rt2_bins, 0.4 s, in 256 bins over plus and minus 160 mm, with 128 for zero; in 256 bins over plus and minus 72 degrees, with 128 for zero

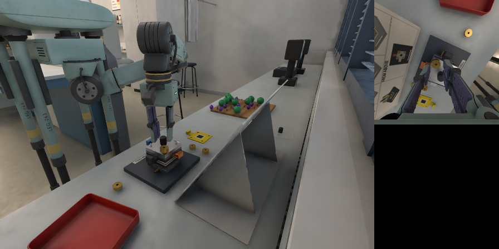R 632 -31 144, 0 0 -100, -92 -38 0, 29. Base. Camera 954 -372 386, -52 75 -42, 82 57 -1

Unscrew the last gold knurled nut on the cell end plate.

0 129 129 125 128 128 128 194 128 128 128
